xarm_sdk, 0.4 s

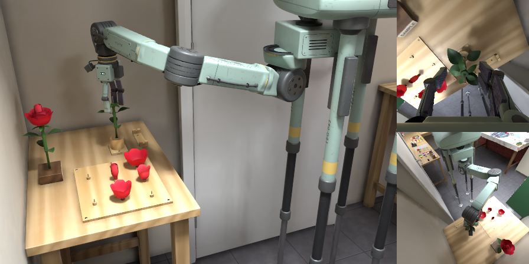R 769 -175 171, 0 0 -100, -43 -90 0, 68. Base. Camera 696 1138 635, -16 -90 -41, -98 18 -1
arm.set_servo_cartesian([769.0, -174.6, 171.0, 179.9, 0.1, -25.4])
arm.set_gripper_position(479)
base.move(0.0, 0.0, 0.0)

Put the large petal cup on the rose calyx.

arm.set_servo_cartesian([765.5, -167.0, 225.3, 179.8, 0.1, -25.4])
base.move(-0.1, 0.0, 0.0)
